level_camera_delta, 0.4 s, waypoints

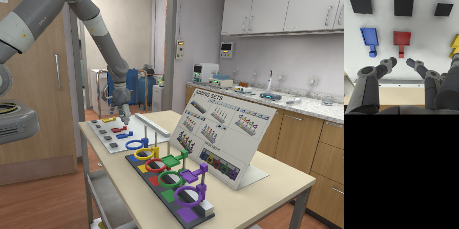R -242 364 1064, 8 99 7, -54 -2 84, 24, tips 0 -25 176, 30 124 157, 0 23 178, -30 121 160. Base. Camera 431, 1 29 96, 100 -5 0

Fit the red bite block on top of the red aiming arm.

R499530500500500500493t500501499i500499501m500496499r500503498 B500500500
